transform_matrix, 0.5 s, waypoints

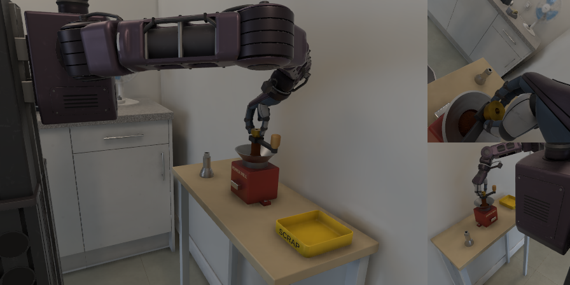R 478 -99 191, 0 0 -100, -19 98 0, 24, tips 13 21 104, 21 58 105, 5 57 105, -8 35 47, -18 35 42. Base. Camera 42 -772 386, 40 87 -28, 91 -41 1
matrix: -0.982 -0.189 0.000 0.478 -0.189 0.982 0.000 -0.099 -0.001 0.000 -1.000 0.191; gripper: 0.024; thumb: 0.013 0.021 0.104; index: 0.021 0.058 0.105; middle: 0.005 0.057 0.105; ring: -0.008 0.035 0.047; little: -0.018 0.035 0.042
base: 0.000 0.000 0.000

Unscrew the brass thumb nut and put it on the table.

matrix: -0.792 -0.610 0.001 0.477 -0.610 0.792 -0.001 -0.098 0.000 -0.002 -1.000 0.191; gripper: 0.010; thumb: 0.015 0.044 0.097; index: 0.018 0.046 0.102; middle: 0.005 0.046 0.101
